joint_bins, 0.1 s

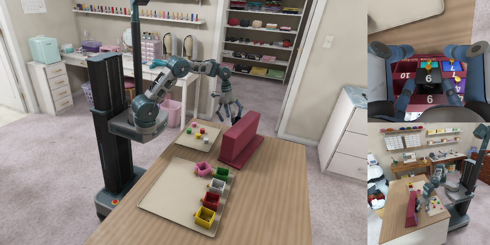R joints 45 -100 35 74 34 60 -9, 548 207 130, 29 -7 -95, 82 53 22, 79, tips 0 -48 157, 48 0 157, 0 50 158, -50 0 158. Torso joints 524. Base. Camera 765 -961 744, -35 79 -50, 90 43 5

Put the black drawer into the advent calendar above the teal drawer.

129 125 126 130 129 128 129 102 128 128 128 128 128 128 128 128 128 129 128 128 128 128 128 128
